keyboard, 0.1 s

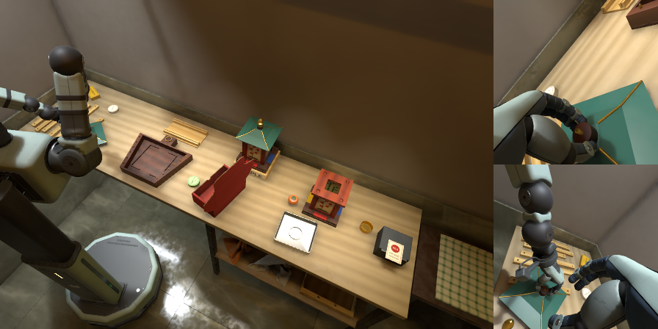R -726 913 973, -26 97 -3, -49 -10 87, 45, tips 13 10 104, 19 68 105, 5 68 105, -8 34 56. L -812 1129 1085, 8 100 -5, -55 0 -84, 21, tips 13 -22 104, 20 -56 105, 5 -56 106, -8 -34 53. Base. Camera 1204, 3 79 61, 100 -3 0

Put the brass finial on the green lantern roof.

L> d1 r15 w2 x15 ring 0 0 -1
